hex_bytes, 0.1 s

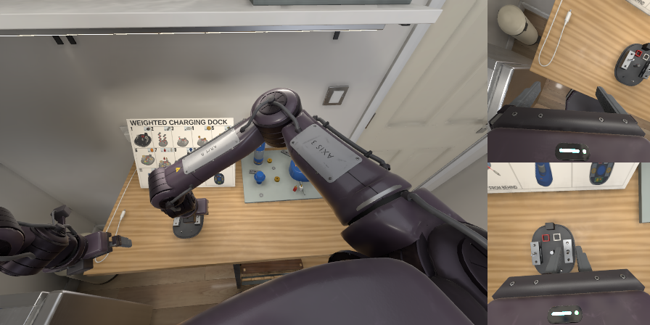R -171 607 299, -3 94 33, 100 0 9, 27. L -386 537 142, -9 97 23, 92 0 40, 110. Base. Camera 672, 0 75 67, 100 0 0

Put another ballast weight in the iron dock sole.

8908C67B67E680B84CC17800800800800800800000800800800
